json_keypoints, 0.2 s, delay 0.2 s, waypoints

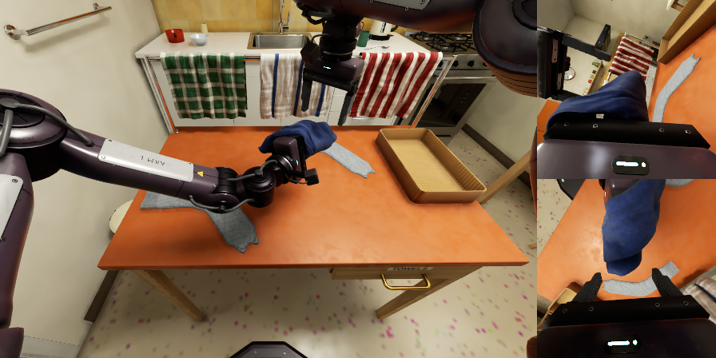R 604 -131 1107, 1 0 -100, 64 77 1, 90. L 583 -115 1046, 76 -64 3, -15 -22 -96, 6. Base. Head 0 46. Camera 137 0 1360, 69 0 -72, 0 -100 0
{"right": {"points": [602.6, -132.0, 1226.8, 568.2, -173.7, 1106.4, 638.9, -89.2, 1107.3]}, "left": {"points": [490.9, -37.5, 1041.4, 580.8, -117.6, 1033.2, 584.5, -111.8, 1058.0]}, "base": [0.0, 0.0, 0.000], "head": [0.000, 0.800]}

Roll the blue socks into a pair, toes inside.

{"right": {"points": [599.2, -170.4, 1224.3, 565.0, -205.6, 1101.7, 625.8, -113.9, 1108.0]}, "left": {"points": [489.1, -32.3, 1042.5, 576.3, -115.4, 1035.0, 582.9, -106.8, 1057.3]}, "base": [0.1, 0.1, -0.001]}
